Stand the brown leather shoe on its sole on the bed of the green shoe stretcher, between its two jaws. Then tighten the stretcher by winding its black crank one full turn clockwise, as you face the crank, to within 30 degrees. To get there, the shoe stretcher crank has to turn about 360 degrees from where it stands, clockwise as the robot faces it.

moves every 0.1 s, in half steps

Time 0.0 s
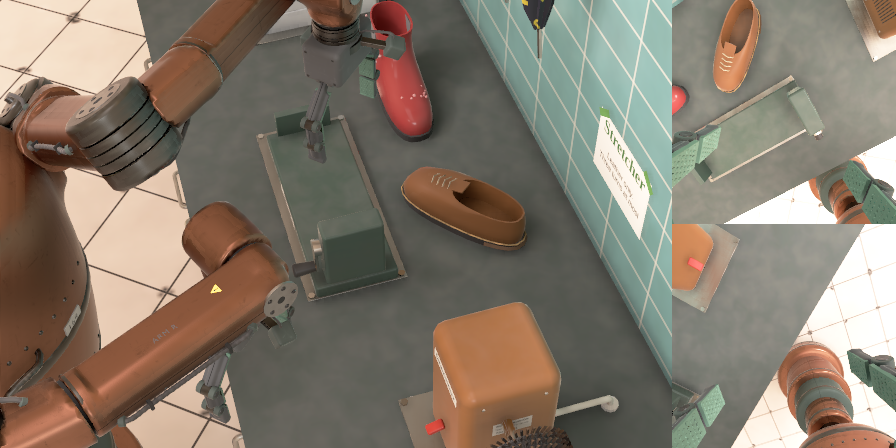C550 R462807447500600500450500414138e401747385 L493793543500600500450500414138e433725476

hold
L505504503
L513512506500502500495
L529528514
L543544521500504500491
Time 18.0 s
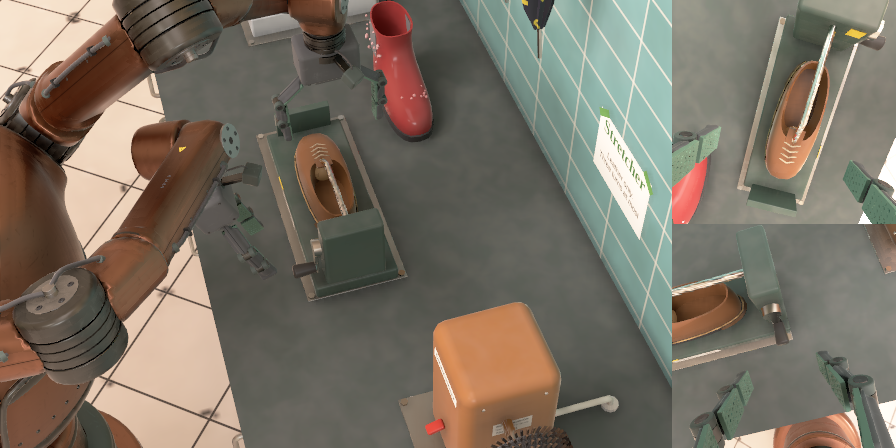C550 R457834521536593510526500403081e417755431 L487823574500600500404500474138e445711510

done
